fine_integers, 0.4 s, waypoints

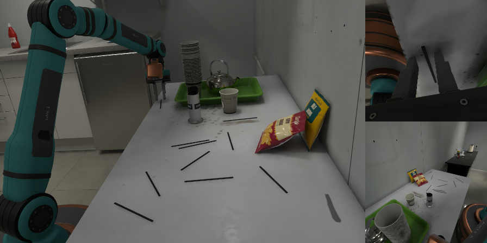R 143 704 19, 22 -41 -89, 88 47 0, 24. Camera 857 -414 431, -44 81 -38, 89 44 -11
14349,70437,1866,13914,23234,-3408,2437

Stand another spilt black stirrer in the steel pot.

14386,70449,1491,13775,23035,-3589,2377
